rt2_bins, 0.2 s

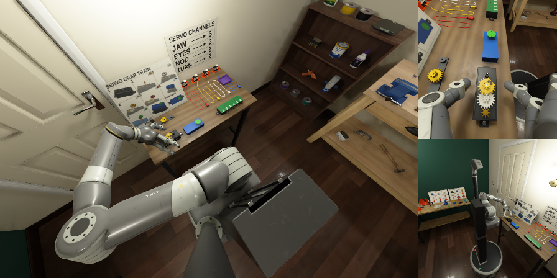R 469 115 84, 2 -69 -72, -100 -6 4, 72, tips 0 -48 175, 30 124 157, 0 47 178, -30 124 157. Base. Camera -7 123 821, 38 -24 -89, -54 -84 0

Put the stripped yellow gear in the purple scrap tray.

0 128 128 126 128 128 128 138 128 131 128 128 128 128 128 125 128 128 128 128 128 128 128
